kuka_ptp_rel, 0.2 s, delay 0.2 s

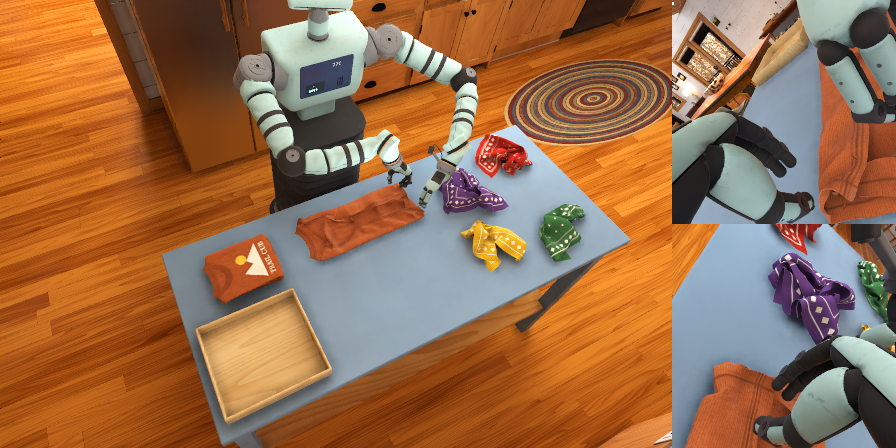R joints 74 16 -68 89 83 -82 45, 416 118 921, -8 -18 -98, 43 88 -20, 26, tips 13 20 104, 18 59 105, 3 59 105. L joints 51 60 -54 95 106 -44 -16, 521 170 917, 8 -19 -98, -51 84 -20, 26, tips 13 -21 104, 17 -59 105, 3 -59 105. Torso joints 283. Base. Camera 1202 -522 2098, -50 27 -82, 43 90 3

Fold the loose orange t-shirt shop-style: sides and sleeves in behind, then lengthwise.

R: PTP_REL {A1 -1.49, A2 4.98, A3 0.27, A4 4.07, A5 -2.15, A6 -0.91, A7 7.32}
R: GRIP(28.1)
R: SET_index({index_x 0.0, index_y 0.0, index_z -1.2})
L: PTP_REL {A1 1.78, A2 -0.08, A3 -2.06, A4 2.41, A5 -10.57, A6 -2.18, A7 17.93}
L: GRIP(28.4)
